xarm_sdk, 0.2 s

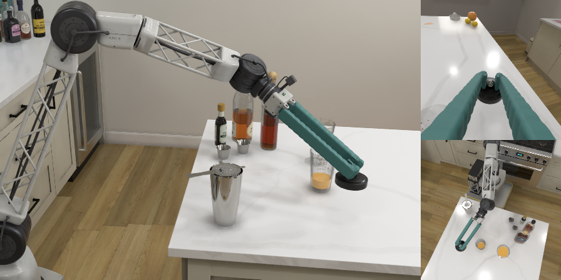R 193 -1050 1073, -26 -79 -55, -95 31 0, 22. Camera -1350 -899 1800, 90 16 -40, 18 -98 2
arm.set_servo_cartesian([193.0, -1050.0, 1072.9, 179.7, -56.8, -107.9])
arm.set_gripper_position(100)

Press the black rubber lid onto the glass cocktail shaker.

arm.set_servo_cartesian([239.0, -1027.6, 1097.8, 179.7, -55.3, -105.4])
arm.set_gripper_position(0)
